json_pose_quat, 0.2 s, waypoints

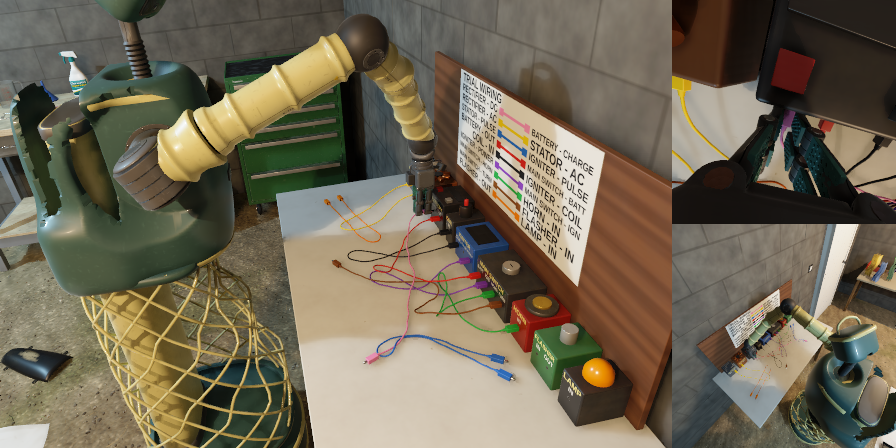R 758 93 62, 0 0 -100, 3 -100 0, 13. Base. Camera 355 -1246 850, 8 86 -51, 99 -14 -9
{"arm": {"position": [0.758, 0.093, 0.062], "rotation": [0.000, -1.000, -0.013, 0.000], "gripper": 0.013}, "base": [0.000, 0.000, 0.000]}

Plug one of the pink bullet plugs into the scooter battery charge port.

{"arm": {"position": [0.765, 0.093, 0.063], "rotation": [0.001, -1.000, -0.013, 0.001], "gripper": 0.000}, "base": [0.001, 0.000, 0.000]}
